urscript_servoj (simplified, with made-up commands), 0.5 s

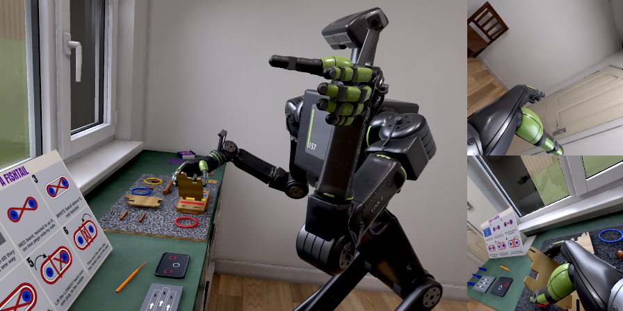R joints -18 15 34 124 73 -64 28, 384 -286 127, 35 83 -44, 92 -40 -3, 78, tips 16 1 125, 24 93 125, 6 94 125, -10 43 56, -22 42 51. L joints 50 16 13 136 -20 -99 96, 455 421 518, 100 6 6, 5 -99 13, 96, tips 15 12 123, 21 -106 124, 4 -106 125, -13 -107 122, -28 -104 102. Torso joints 376. Base. Camera 690 810 515, -37 -90 -24, -93 35 10
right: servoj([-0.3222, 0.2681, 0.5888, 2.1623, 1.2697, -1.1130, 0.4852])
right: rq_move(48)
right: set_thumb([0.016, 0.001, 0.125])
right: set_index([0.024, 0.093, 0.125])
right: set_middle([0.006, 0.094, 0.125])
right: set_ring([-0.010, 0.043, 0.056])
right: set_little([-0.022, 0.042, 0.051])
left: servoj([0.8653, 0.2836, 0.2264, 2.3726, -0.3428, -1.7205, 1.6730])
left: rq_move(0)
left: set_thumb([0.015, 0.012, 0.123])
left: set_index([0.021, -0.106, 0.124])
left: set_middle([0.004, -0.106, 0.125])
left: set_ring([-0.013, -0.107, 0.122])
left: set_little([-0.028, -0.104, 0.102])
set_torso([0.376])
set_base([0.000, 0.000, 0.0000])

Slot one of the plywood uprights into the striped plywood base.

right: servoj([-0.3336, 0.2647, 0.5947, 2.1218, 1.3026, -1.1038, 0.4291])
right: rq_move(87)
right: set_thumb([0.017, 0.038, 0.122])
right: set_index([0.023, 0.074, 0.125])
right: set_middle([0.006, 0.076, 0.123])
right: set_little([-0.021, 0.042, 0.051])
set_base([0.000, 0.000, -0.0002])
